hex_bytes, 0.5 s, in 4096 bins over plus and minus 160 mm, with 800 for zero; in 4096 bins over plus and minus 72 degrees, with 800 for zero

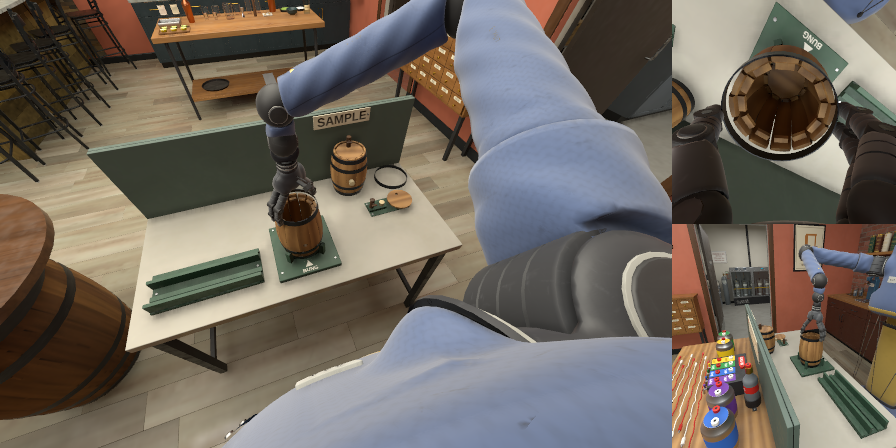R -144 632 580, -3 100 8, -66 4 -75, 147, tips 0 -91 177, 15 79 179, -15 79 179. Base. Camera 890, 0 79 62, 100 0 0

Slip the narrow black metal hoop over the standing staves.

7F98018447D685D800221800800800800800800800800800800800800
